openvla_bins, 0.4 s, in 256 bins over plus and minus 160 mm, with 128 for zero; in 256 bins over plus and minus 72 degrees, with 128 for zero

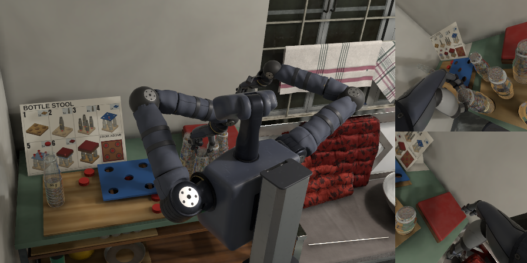R 202 -114 1974, -5 85 53, -62 -44 65, 96, tips 15 -12 123, 21 106 124, 4 106 125, -13 107 122, -28 104 102. L 17 72 1760, -5 85 53, 85 32 -43, 30, tips 15 -23 124, 24 -68 125, 6 -67 125, -10 -43 56, -22 -42 51. Base. Camera 1255, 5 -85 -53

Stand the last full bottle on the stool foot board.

128 128 128 128 128 128 255 128 128 128 128 128 128 128 128 128 128 128 128 128 128 128 128 141 136 128 128 128 38 128 128 128 128 128 128 128 128 128 128 128 128 128 128 128 128 128 128
